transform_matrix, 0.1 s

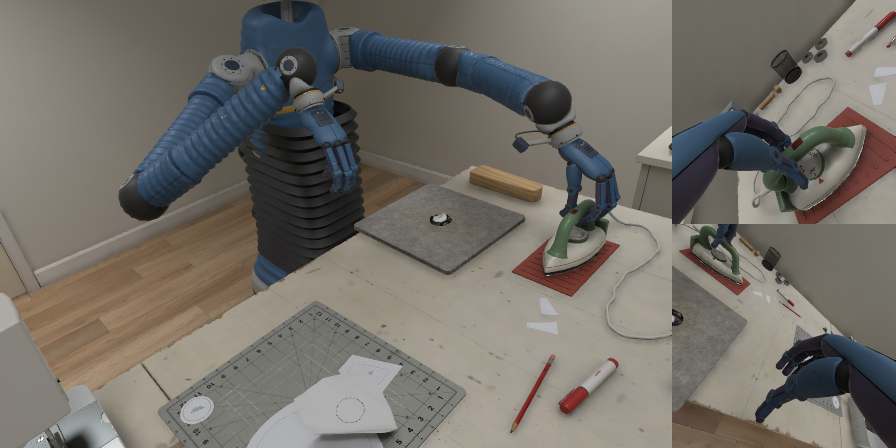R 689 -407 195, -6 1 -100, 98 -21 -6, 60, tips 15 4 143, 23 79 142, 6 79 142, -11 80 137. L 1072 -94 96, 0 0 -100, -100 1 0, 28, tips 15 -15 144, 23 -58 142, 6 -58 142, -10 -61 137. Camera 1404 -1000 628, -67 54 -51, 67 73 -10
right matrix: 0.210 0.976 -0.063 0.689 0.978 -0.210 0.012 -0.407 -0.002 -0.064 -0.998 0.195; gripper: 0.060; thumb: 0.015 0.004 0.143; index: 0.023 0.079 0.142; middle: 0.006 0.079 0.142; ring: -0.011 0.080 0.137
left matrix: -0.010 -1.000 -0.002 1.072 -1.000 0.010 0.000 -0.094 0.000 0.002 -1.000 0.096; gripper: 0.028; thumb: 0.015 -0.015 0.144; index: 0.023 -0.058 0.142; middle: 0.006 -0.058 0.142; ring: -0.010 -0.061 0.137

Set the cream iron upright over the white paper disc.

right matrix: 0.210 0.976 -0.064 0.688 0.978 -0.209 0.011 -0.407 -0.002 -0.065 -0.998 0.195; ring: -0.010 0.079 0.137
left matrix: -0.010 -1.000 -0.001 1.072 -1.000 0.010 0.000 -0.094 0.000 0.001 -1.000 0.097; gripper: 0.000; thumb: 0.016 -0.043 0.145; index: 0.021 -0.044 0.137; middle: 0.006 -0.048 0.139; ring: -0.010 -0.058 0.137
